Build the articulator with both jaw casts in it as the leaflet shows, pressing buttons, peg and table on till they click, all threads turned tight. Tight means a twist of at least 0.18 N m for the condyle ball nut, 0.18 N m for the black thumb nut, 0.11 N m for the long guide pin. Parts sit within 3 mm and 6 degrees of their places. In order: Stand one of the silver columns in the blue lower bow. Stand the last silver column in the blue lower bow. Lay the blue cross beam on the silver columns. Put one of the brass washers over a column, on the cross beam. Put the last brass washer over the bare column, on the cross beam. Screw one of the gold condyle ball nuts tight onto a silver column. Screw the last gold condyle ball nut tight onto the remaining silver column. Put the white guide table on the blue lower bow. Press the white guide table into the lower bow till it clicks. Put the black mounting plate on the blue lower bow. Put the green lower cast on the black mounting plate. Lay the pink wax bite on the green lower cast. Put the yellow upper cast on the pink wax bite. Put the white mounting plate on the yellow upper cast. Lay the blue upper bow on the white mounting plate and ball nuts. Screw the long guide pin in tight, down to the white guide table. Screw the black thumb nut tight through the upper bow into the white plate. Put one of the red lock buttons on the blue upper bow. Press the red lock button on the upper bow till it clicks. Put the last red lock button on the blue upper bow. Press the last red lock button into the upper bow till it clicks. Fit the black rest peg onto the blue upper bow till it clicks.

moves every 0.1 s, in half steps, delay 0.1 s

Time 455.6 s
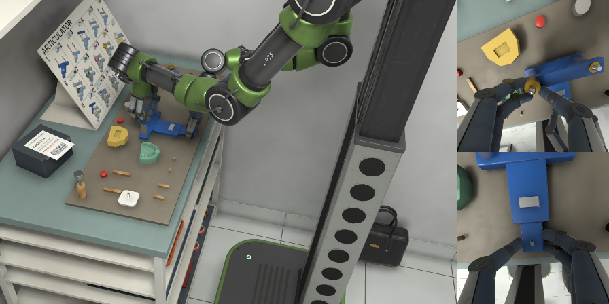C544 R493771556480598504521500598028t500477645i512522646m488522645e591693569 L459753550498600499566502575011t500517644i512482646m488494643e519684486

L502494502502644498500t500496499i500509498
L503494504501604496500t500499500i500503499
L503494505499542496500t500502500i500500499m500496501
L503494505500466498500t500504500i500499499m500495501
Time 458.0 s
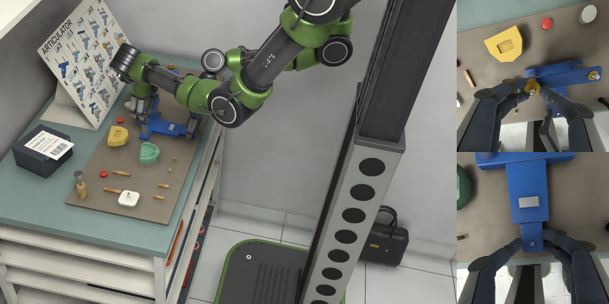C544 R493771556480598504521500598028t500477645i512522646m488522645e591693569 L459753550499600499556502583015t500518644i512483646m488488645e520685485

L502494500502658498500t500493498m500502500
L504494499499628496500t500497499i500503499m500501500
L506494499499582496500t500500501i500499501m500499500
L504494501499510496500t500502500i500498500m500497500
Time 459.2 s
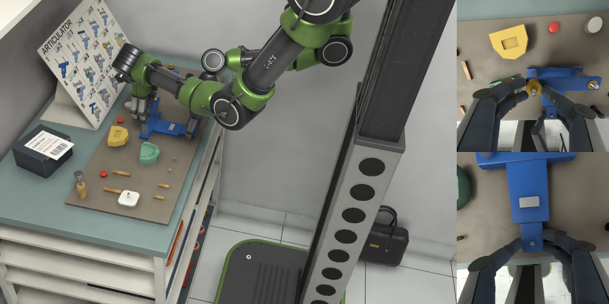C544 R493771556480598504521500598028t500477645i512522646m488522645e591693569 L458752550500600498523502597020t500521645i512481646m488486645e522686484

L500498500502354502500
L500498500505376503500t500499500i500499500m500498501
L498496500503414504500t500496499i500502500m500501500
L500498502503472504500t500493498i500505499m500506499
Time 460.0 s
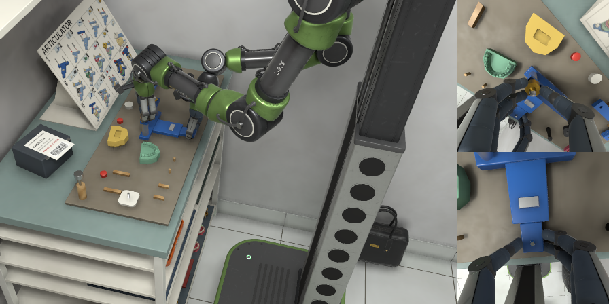C544 R493771556480598504521500598028t500477645i512522646m488522645e591693569 L458752550500600499466501594017t500520645i512484646m488486646e532690480

L502498500504654499500t500492498i500505499
L500496502504658497500t500491497i500506498
L502496502504660497500t500491497i500506498
L500494500504660497500i500507498m500503499
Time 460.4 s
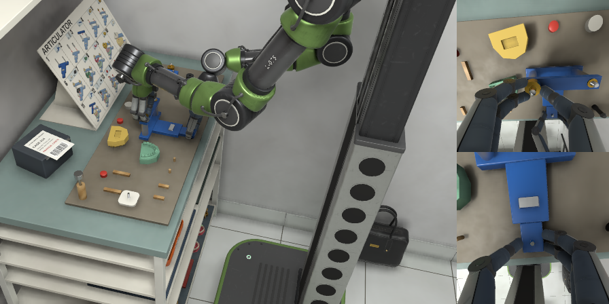C544 R493771556480598504521500598028t500477645i512522646m488522645e591693569 L459753550499600498545502589014t500518645i512483646m488490644e522686484

L500494500502660498500i500509497m500501500
L502494502502650498500t500495499i500508498m500499501
L502494502501612496500t500498500i500503499
L504494501499558496500t500501500i500499500m500499500
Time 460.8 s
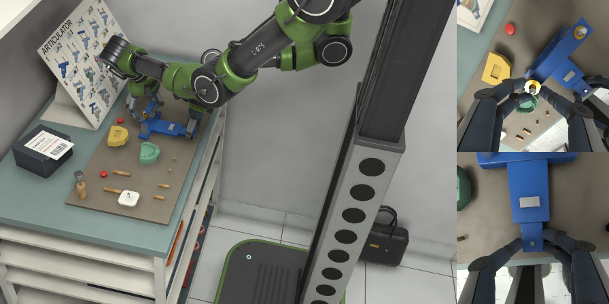C544 R493771556480598504521500598028t500477645i512522646m488522645e591693569 L458753550498600500596502527013t500518644i512482646m488492644e510677493

L504494501499480496500t500502500i500498500m500498500
L504494501500416498500
L502496502500372500500
Rt500523491i500480492 L504496501502354500500i500501500
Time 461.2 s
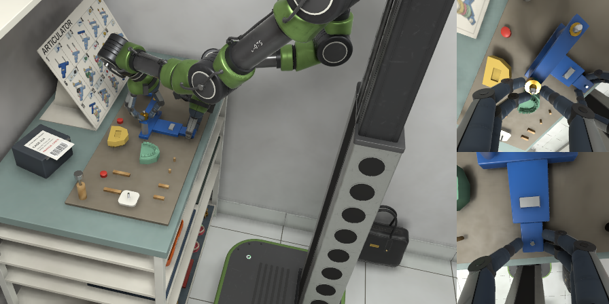C544 R493771556480598504521500598028t500477645i512522646m488522645e591693569 L458752550500600499593501536017t500520645i512480647m488490644e509676495

L502498500502346500500
L502498500502344500500t500499499m500500499
L502498500502342500500t500498499
L500496500502344502500
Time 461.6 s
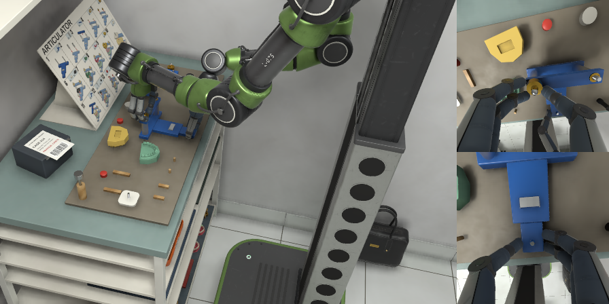C544 R493771556480598504521500598028t500477645i512522645m488522645e591693569 L458753550500600498536502593020t500522645i512481647m488489644e520685485

L500496500504350501500t500496499m500501499
L500496500505358503500t500501500i500502500m500495502
L500498500505392503500t500499500m500497502
L500498502505430503500t500495498i500505498m500502500
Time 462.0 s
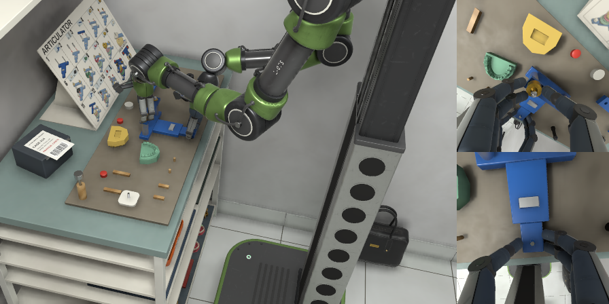C544 R493771556480598504521500598028t500477645i512522645m488522645e591693569 L458752550501600499457502590022t500523645i512482647m488485645e531689480

L500498502502466502500t500491498i500506498m500506499
Lt500496499i500503499m500504499
Lt500499500
L502498500500498500500t500498500m500505499
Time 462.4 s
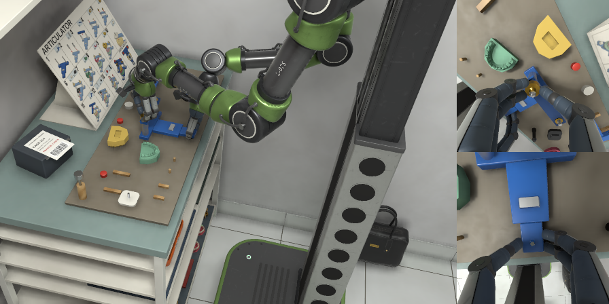C544 R493771556480598504521500598028t500477645i512522645m488522645e591693569 L458752550500600500438500579017t500519644i512485645m488484646e533690479

Lt500497499i500502499m500506498
Lt500496499
Lt500495499i500503499m500507498
L502500500500508500500t500489496i500507498m500511496
L502500500500518500500t500484494i500511496m500515494
L502498500500526500500t500486494i500510496m500514494
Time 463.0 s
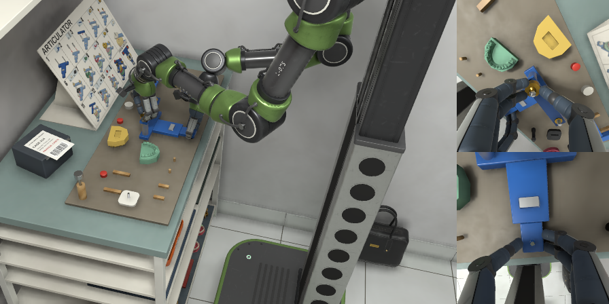C544 R493771556480598504521500598028t500477645i512522645m488522645e591693569 L458752551500600500438500579015t500518644i512486645m488485646e533690479

L502498498500530500500t500486494i500511496m500515494
L502498498500532500500t500484493i500513495m500517493
L502500498500532500500t500482492i500515494m500519492
L502500498500532500500t500480491i500518492m500520491
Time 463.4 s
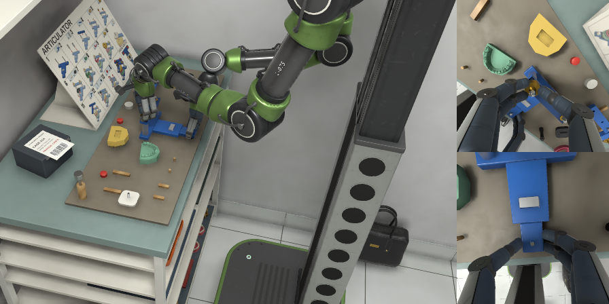C544 R493771556480598504521500598028t500477645i512522645m488522645e591693569 L458752551500600500451500587013t500516643i512486645m488486646e532690479

L502504500500532500500t500485493i500514494m500516493
L502504500500532500500t500484493i500514494m500517493
L502506500500532500500t500483492m500517492
L502506498500528500500
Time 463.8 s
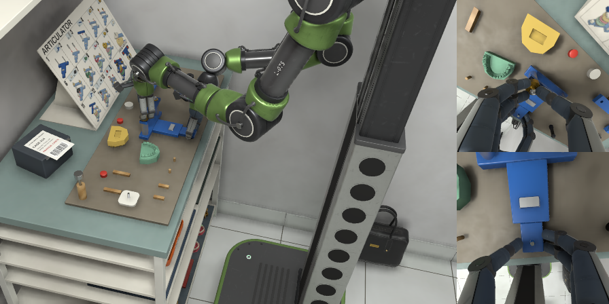C544 R493771556480598504521500598028t500477645i512522645m488522645e591693569 L458751551500600500466500594008t500513642i512488645m488488645e531689480

L502506498500522500500
L502506498500518500500
L502506500500514500500
L502506500500512500500
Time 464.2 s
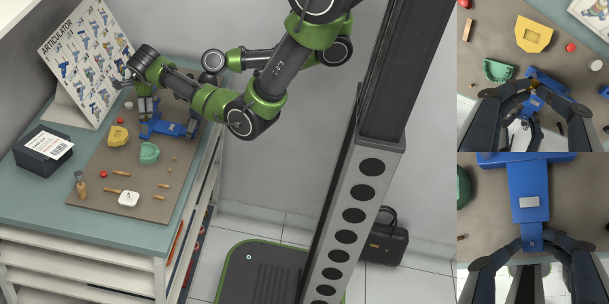C544 R493771556480598504521500598028t500477645i512522645m488522645e591693569 L458751551500600500478499598008t500513642i512488645m488489645e530689480

L502506498500512500500
L502506498500518500500
L502506500500524498500
L502506500498528500500
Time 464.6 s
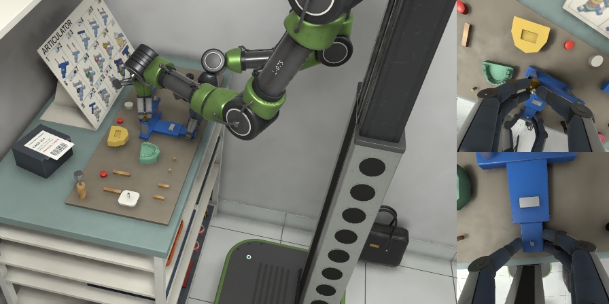C544 R493771556480598504521500598028t500477645i512522645m488522645e591693569 L458751551500600501485499599008t500513642i512488645m488489645e529689480

L502506500498530500500
L502506498500532500500
L502508498500534500500
L502508498500534500500
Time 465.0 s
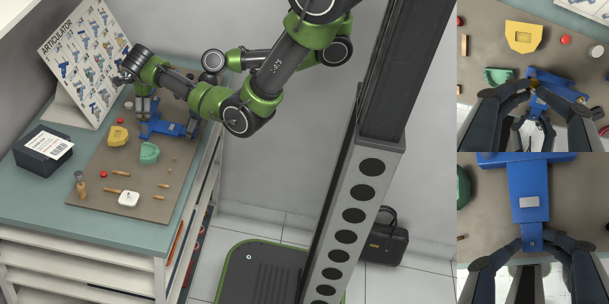C544 R493771556480598504521500598028t500477645i512522645m488522645e591693569 L458751551500600500500500600007t500513642i512487645m488490645e527688481

L502508500500534500500
L502508498500532500500
L502506498500532500500
L500506498500528500500
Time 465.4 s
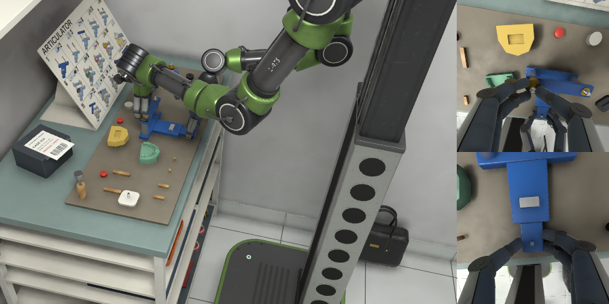C544 R493771556480598504521500598028t500477645i512522645m488522645e591693569 L459751551500600500518500598006t500512641i512486645m488491645e525687482

L500506500498522500500
L500506500498516500500
L500506498498514500500
L500506498500512500500
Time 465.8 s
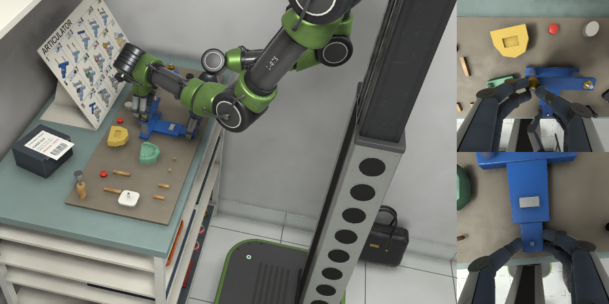C544 R493771556480598504521500598028t500477645i512522645m488522645e591693569 L459751551500600500530500595006t500512641i512485646m488491645e523686483

L500506498500512500500
L500506498500512500500
L500506498500512500500
L500506498500512500500
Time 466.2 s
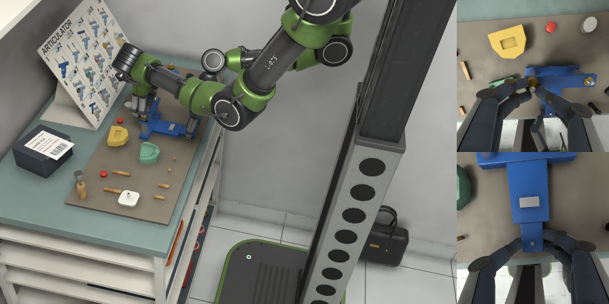C544 R493771556480598504521500598028t500477645i512522645m488522645e591693569 L459751551500600500536500593006t500512641i512485646m488492644e522686484

L500506500498512500500
L500506500498512500500
L500506500498512500500
L500506500500516500500
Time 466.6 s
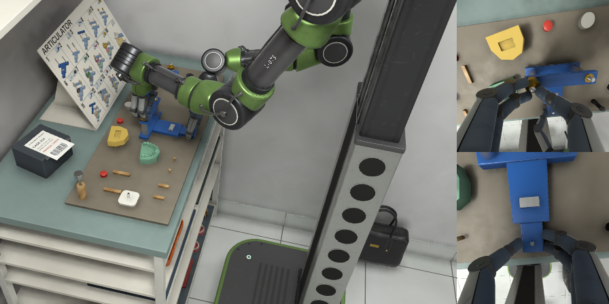C544 R493771556480598504521500598028t500477645i512522645m488522645e591693569 L459751551500600500541500591006t500512641i512485646m488492644e521685485

L500506498500522500500
L500506498500528500500
L500506500500532500500
L500506500500534500500
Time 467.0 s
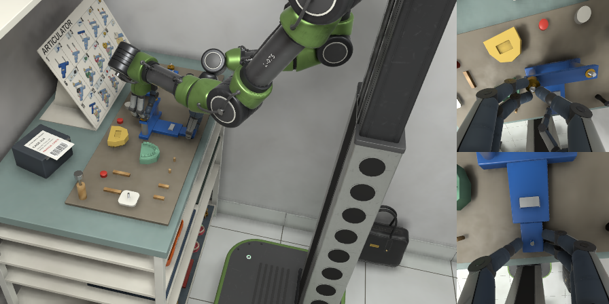C544 R493771556480598504521500598028t500477645i512522645m488522645e591693569 L459751550500600500550500586005t500512641i512485645m488494643e519684485

L500506500500534500500
L500506500500532500500
L500506502500532500500i500518493m500508496
L502508502498532500500
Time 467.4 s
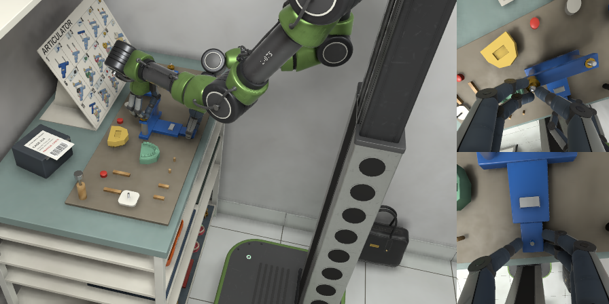C544 R493771556480598504521500598028t500477645i512522645m488522645e591693569 L459751550500600500565500576003t500512641i512486645m488497642e517683487

L502508502498532500500
L502508502500532500500
L502508502500534498500
L502508502500534498500
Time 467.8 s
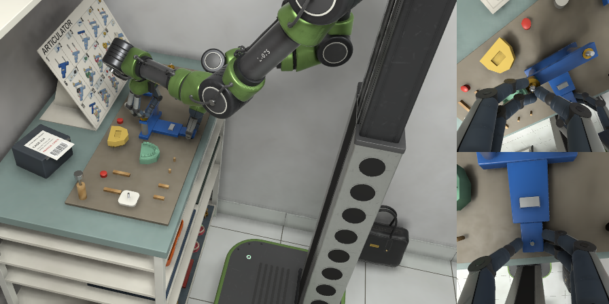C544 R493771556480598504521500598028t500477645i512522645m488522645e591693569 L459751550499600500577501564001t500511641i512485645m488501640e515681489

L504508499500534498500
L504508499500532498500
L504508497500532498500
L504506497498532498500
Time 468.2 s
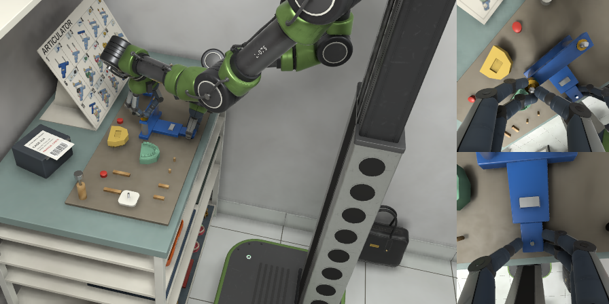C544 R493771556480598504521500598028t500477645i512522645m488522645e591693569 L459751551500600500587500549001t500511641i512485646m488502640e512679492

L503506495498532498500
L505506495498532500500
L505506493498532500500
L505506493498534500500
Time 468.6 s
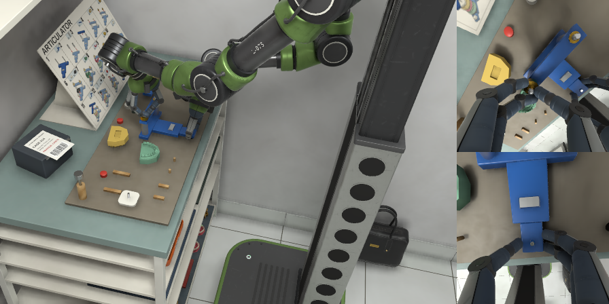C544 R493771556480598504521500598028t500477645i512522645m488521645e591693569 L459751551500600500594500534000t500510641i512485645m488502640e510677494

L505506493498532498500
L505506493498526498500
Lt500487494i500518493m500501500
hold
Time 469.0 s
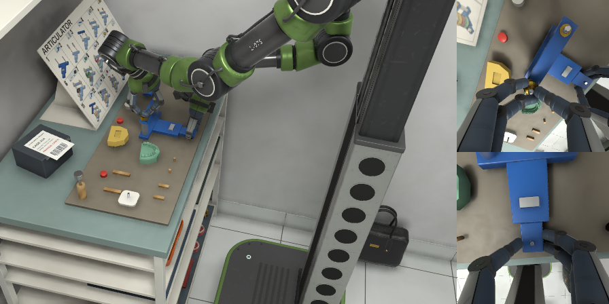C544 R493771556480598504521500598028t500477645i512522645m488521645e591693569 L459751551499600501598500518000t500510641i512485645m488502639e508675496

hold
hold
L502498498500500500500t500489495i500516494m500499500
hold
hold
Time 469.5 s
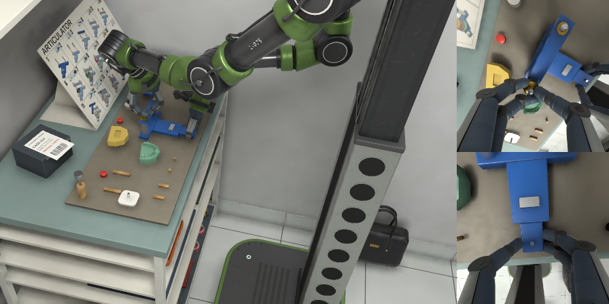C544 R493771556480598504521500598028t500477645i512522645m488522645e591693569 L459751551499600501599500515000t500510641i512485646m488502640e508675497

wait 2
Lt500491496i500514494m500497501
Lt500499500i500505498m500489504
Lt500509503i500497500m500480506
Lt500511504i500494501m500479507
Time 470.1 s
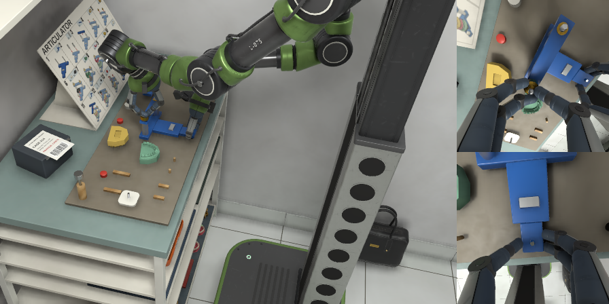C544 R493771556480598504521500598028t500477645i512522645m488522645e591693569 L459751551499600501599500515001t500511642i512485646m488499641e508675496

Lt500513504i500492501m500480505
Lt500506502i500495501m500481505
Lm500482505
Lt500499500
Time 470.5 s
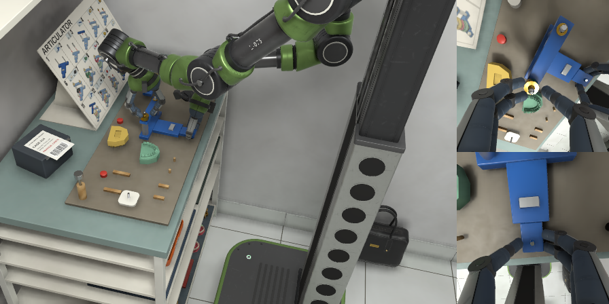C544 R493771556480598504521500598028t500477645i512522645m488522645e591693569 L459751551499600500599501515026t500523645i512479646m488480646e508675497

L502502498500478498500t500497499i500502499m500503499
L503506495500442498500t500492497i500506498m500513497
L503508495500410500500t500497499i500503499m500506498
L503506495500392500500t500491497i500507498m500508497
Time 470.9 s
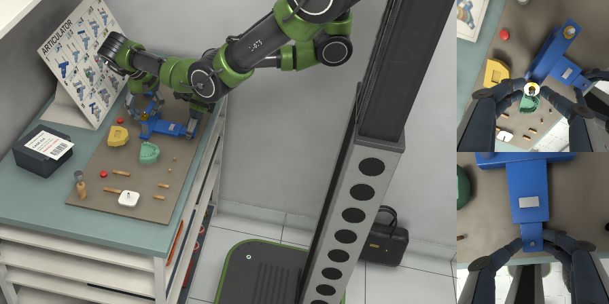C544 R493771556480598504521500598028t500477645i512522645m488522645e591693569 L458752551500600500595500531020t500518644i512482645m488480646e508675495

L502504498500384500500t500504502i500497502m500499501
L500502500502382500500
L500502500502400500500m500502501
L500500500502432500500m500504500
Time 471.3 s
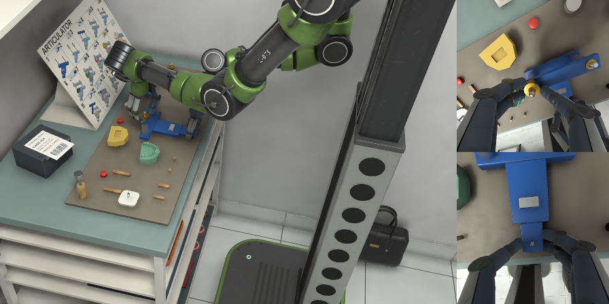C544 R493771556480598504521500598028t500477645i512522645m488522645e591693569 L458753551500600499559501580023t500521645i512481647m488480647e516682488

L502498500502464500500t500499500i500501500m500501500
Lt500488496i500510497m500507498
Lt500479491i500517494m500514494
Lt500475487i500520491m500519491
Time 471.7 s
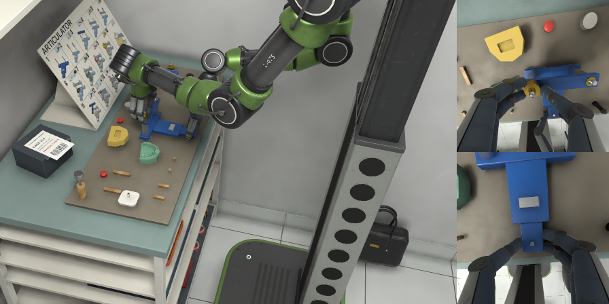C544 R493771556480598504521500598028t500477645i512522645m488522645e591693569 L458753551500600500540500592017t500518645i512484646m488483646e521685485

Lt500483492i500513495m500515494
Lt500482493i500514495m500516494
Lt500480491i500516494m500518493
Lt500477490i500518493m500520492
Lt500477489
L502496500500506500500
L502496498500516500500
L502496498500524500500
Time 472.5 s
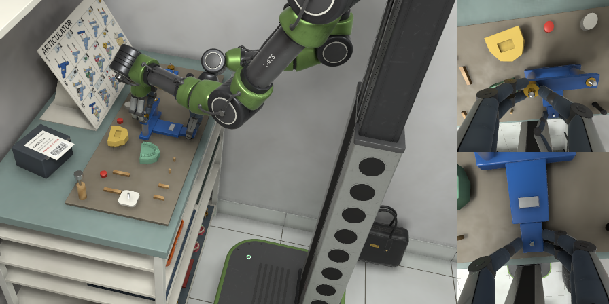C544 R493771556480598504521500598028t500477645i512522645m488522645e591693569 L458753551500600500540500592015t500517644i512485646m488484646e521685485

L502498498500530500500
L504498497500532500500
L504498497500532500500
L504498497500532500500
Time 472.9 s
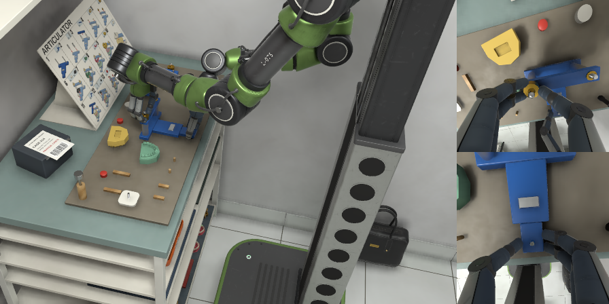C544 R493771556480598504521500598028t500477645i512522645m488522645e591693569 L458753551500600500552500585015t500517644i512485646m488484646e519684486

L504498497500532500500
L502496498500534500500
L502496498502534500500
L502496498502532500500
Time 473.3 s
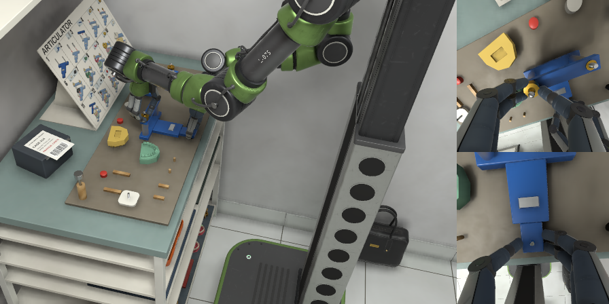C544 R493771556480598504521500598028t500477645i512522645m488522645e591693569 L458753551500600500566500575014t500516644i512485646m488485646e516682488

L502498500500532500500
L502498500500532500500i500519491m500516493
L502498500500532500500
L502496498500532500500
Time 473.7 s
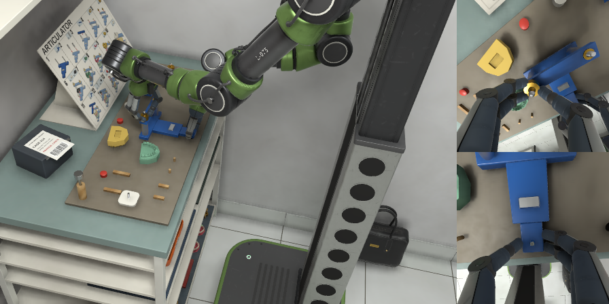C544 R493771556480598504521500598028t500477645i512522645m488522645e591693569 L458753551500600500579500562013t500516644i512484646m488487645e514680490

L502496498500532500500
L502496498500532500500
L502498498500532500500t500478490i500521491m500513494
L502496498500530500500
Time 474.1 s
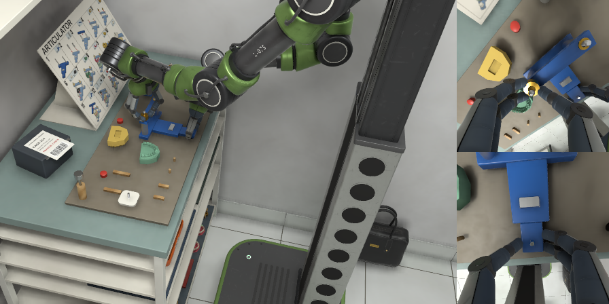C544 R493771556480598504521500598028t500477645i512522645m488522645e591693569 L459753551500600500588500548013t500516644i512483646m488488645e511678492

L502496498500524500500
L502496498500518500500
L502496498500514500500
L502498498500512500500
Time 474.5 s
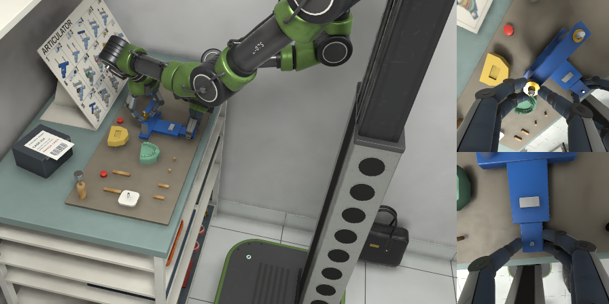C544 R493771556480598504521500598028t500477645i512522645m488521645e591693569 L459753551500600500593500536013t500516644i512483646m488488645e510677494

L502498498500512500500
L500496500500512500500i500523490
L500496500500512500500
L500496500500512500500
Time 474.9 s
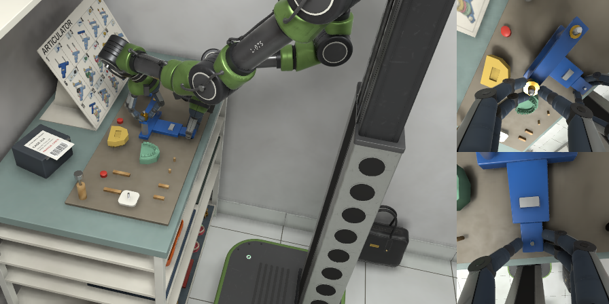C544 R493771556480598504521500598028t500477645i512522645m488522645e591693569 L459753550500600500595500530013t500516644i512483646m488489645e509676495

L500496500500512500500m500510495
L502496500500512500500
L502496502500512500500
L502498502500516500500
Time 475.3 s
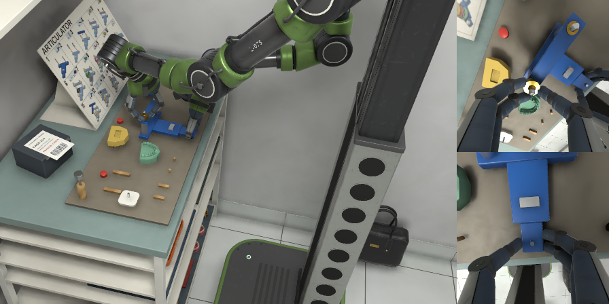C544 R493771556480598504521500598028t500477645i512522645m488522645e591693569 L458753550500600500597500524012t500516644i512483646m488491644e508675495

L500498502500520500500t500479490i500524489m500507497
L500496502500520500500
hold
hold
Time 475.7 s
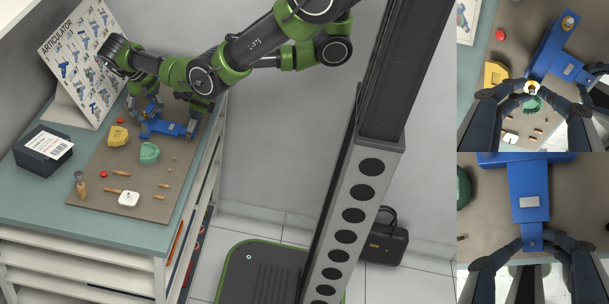C544 R493771556480598504521500598028t500477645i512522645m488522645e591693569 L458753550500600500599500515011t500515644i512482646m488492644e507674497

hold
hold
L502498500500500500500i500525488m500505498
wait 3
Lt500483493i500521491m500504499
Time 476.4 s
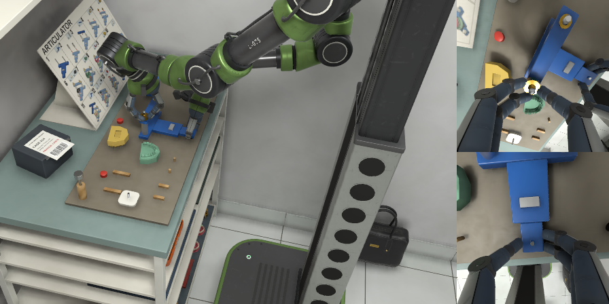C544 R493771556480598504521500598028t500477645i512522645m488522645e591693569 L458753550500600500599500512012t500516644i512481646m488492644e507674497

Lt500493497i500508497m500501499
Lt500501500i500499500m500499500
Lt500502500i500498500m500498500
Lt500502500i500498500m500497500
hold
L502498502500496500500m500499500
L503498504500468500500i500501500
L503498505500432502500
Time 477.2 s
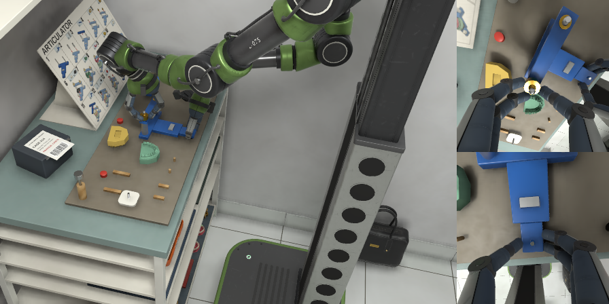C544 R493771556480598504521500598028t500477645i512522645m488522645e591693569 L458753550500600500599500512017t500519644i512479646m488489644e507674497

L503498505502402502500
L503498505502386502500
L503498504502380500500t500498499m500501499
L503498504502382500500t500503501i500503500m500497501
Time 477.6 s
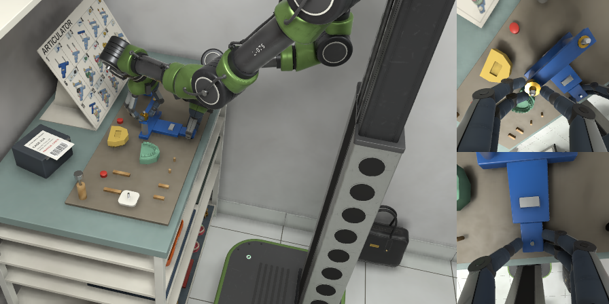C544 R493771556480598504521500598028t500477645i512522645m488522645e591693569 L458753551499600499585501553019t500520644i512480646m488487645e512679492

L503498504502408500500i500504500m500497501
L504498501502440500500i500504500m500498501
L504498501502470500500t500498500i500501500m500502500
Lt500488496i500508497m500509497
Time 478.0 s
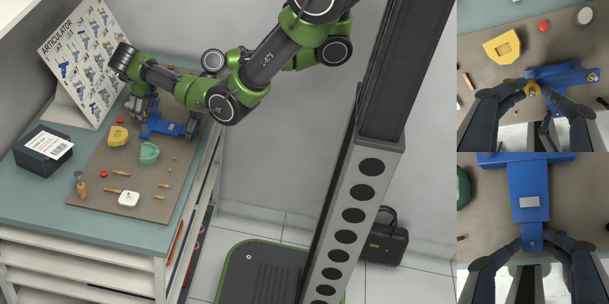C544 R493771556480598504521500598028t500477645i512522645m488522645e591693569 L458753551500600499546501589022t500522645i512483647m488482646e520684486

Lt500479491i500515493m500517493
Lt500477489i500518492m500520492
Lt500480490
Lt500480491i500519493
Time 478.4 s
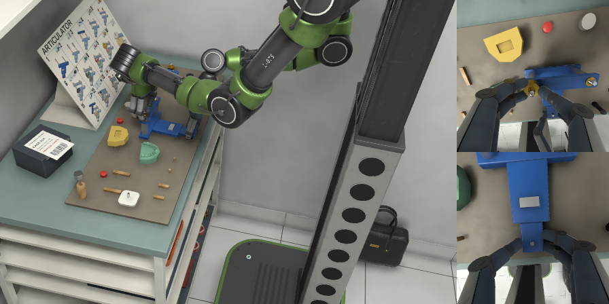C544 R493771556480598504521500598028t500477645i512522645m488522645e591693569 L458753551500600500541500591014t500516643i512485646m488485646e521685485

Li500519492
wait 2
L504498499500508500500
L504498499500518500500
Rt500524490i500481493 L504498499500528500500
L504498499500532500500
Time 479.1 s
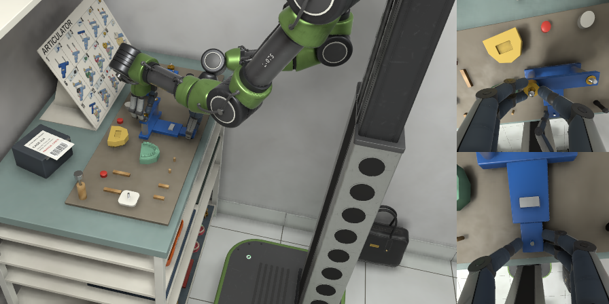C544 R493771556480598504521500598028t500477645i512522645m488522645e591693569 L458753551500600500545500589014t500516643i512484646m488486646e520685485

L504498499502532500500
L504498499502532500500
L502498500502528500500
L502498500500522500500
